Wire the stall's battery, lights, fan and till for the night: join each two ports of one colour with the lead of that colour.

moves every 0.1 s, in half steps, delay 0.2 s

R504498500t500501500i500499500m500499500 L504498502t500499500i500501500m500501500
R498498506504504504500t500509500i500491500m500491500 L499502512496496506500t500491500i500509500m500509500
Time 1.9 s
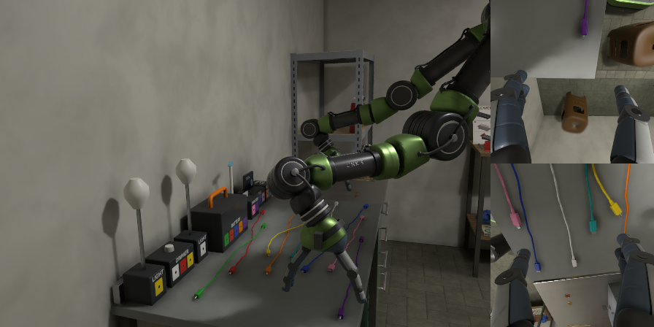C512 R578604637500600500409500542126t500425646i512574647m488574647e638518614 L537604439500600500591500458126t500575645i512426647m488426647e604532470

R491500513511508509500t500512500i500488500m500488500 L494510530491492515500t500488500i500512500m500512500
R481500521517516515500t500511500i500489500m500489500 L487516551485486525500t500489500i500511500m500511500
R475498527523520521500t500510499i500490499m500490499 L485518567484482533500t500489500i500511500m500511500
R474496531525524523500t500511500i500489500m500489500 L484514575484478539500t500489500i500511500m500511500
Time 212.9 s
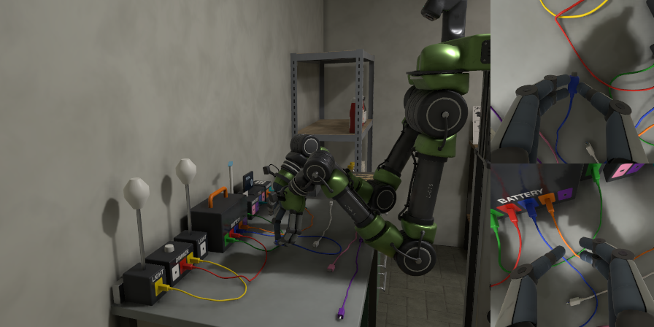C512 R523605576472590534555486582021t500481645i512519647m488519646e612603595 L523610522469594483452500588009t500515644i512489645m488489645e610618511

R615500592526516507500 L551492632497526514500
R613504594524516507500 L547492638497526514500
R609508598524516507500 L541494640499524512500
R607510601524516507500 L537494642499524512500
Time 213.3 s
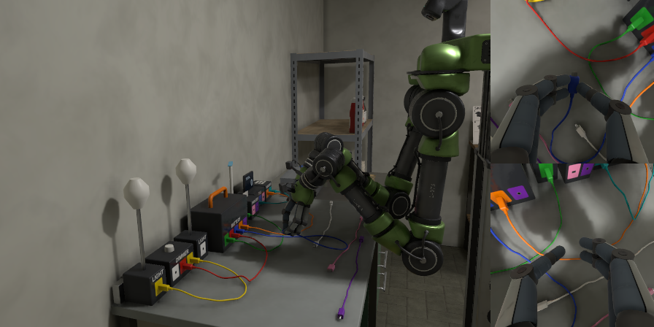C512 R541604590471583548562478575021t500481645i512519647m488519646e626611599 L530609540460591485464499593009t500515644i512489645m488489645e616618511

R605514601524514507500 L535496642499524512500
R604516603524514507500 L534498644499524512500
R600520603524514507500 L530498645499522512500
R598522605526516509500 L526498645499522510500
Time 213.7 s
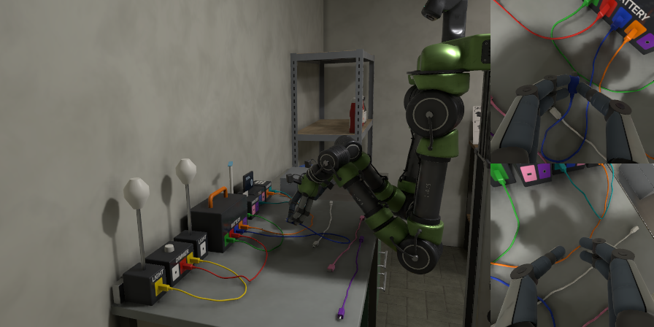C512 R557605606472575560569472567021t500481645i512519647m488519646e642616606 L535608562453588489476499597009t500515644i512489645m488489645e616618513

R594526605526516509500 L522500645499522510500
R590528607529518511500 L518502643499522510500
R582534610531518510500 L514502643499522510500
R572538608533520510500 L510504644499522510500
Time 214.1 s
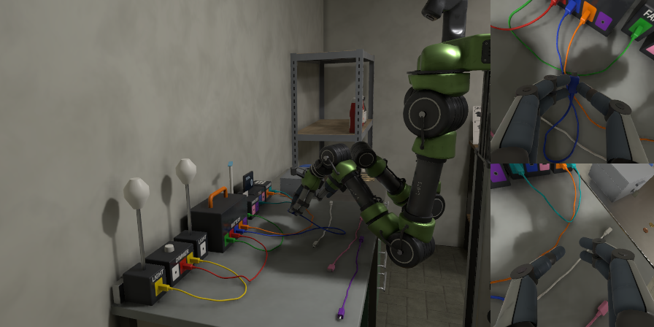C512 R572609623474565571575467557021t500481645i512519647m488519646e662618614 L538608584447585494487499599009t500515644i512489645m488489645e612617519

R555542597533518510500 L506504644499522512500
R538540580528516509500 L502506644499522512500
R523530551520512507500 L495510642499522512500
R511516525 L489512643501524512500
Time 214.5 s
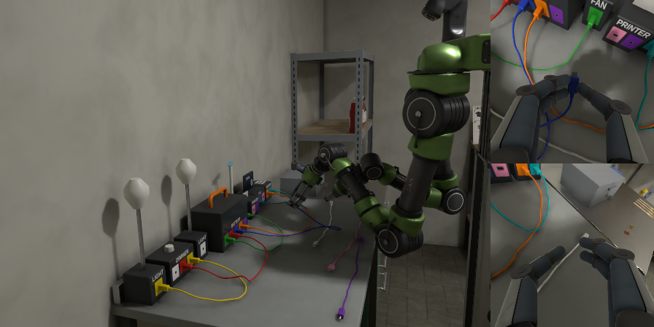C512 R582615640479551583582464543021t500481645i512519647m488519646e683615619 L539609607442581498499501600009t500515644i512489645m488489645e608615530

L481514639499524512500
R502500502 L475516637499524512500
L465520632499526512500
L459522626499526512500
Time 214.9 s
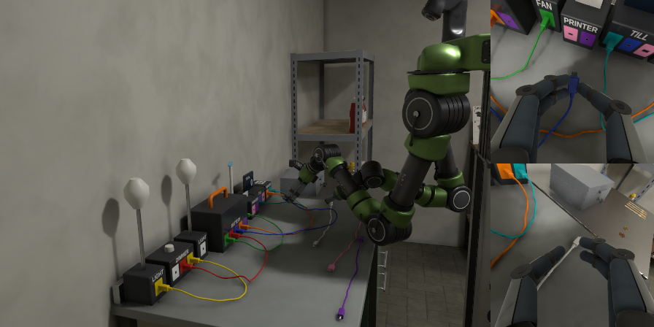C512 R584617645481545587585463538021t500481645i512519647m488519646e689613619 L536611630437577505511503599009t500515644i512489645m488489645e604611541

L454524611499524512500
L453522591501522510500
L465516558
hold
